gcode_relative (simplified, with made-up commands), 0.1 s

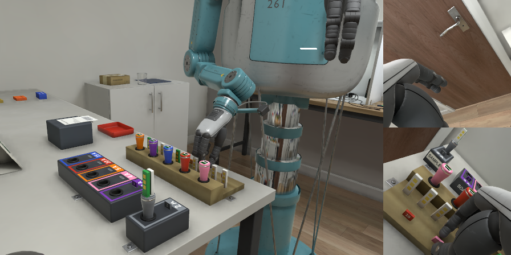R 324 -139 30, 10 -4 -99, 92 -36 11, 3, tips 15 33 124, 16 60 125, 6 43 75. L 463 92 310, 0 0 -100, -100 0 0, 96, tips 15 12 123, 21 -106 124, 4 -106 125. Base. Camera 947 70 313, -89 -36 -28, -39 92 4

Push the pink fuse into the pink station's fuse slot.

T1 G91 G1 X0.1 Y0.0 Z-0.5 A0.0 B0.0 C0.0 S3.9
T1 M100 (middle) 1.2 0.5 -0.3
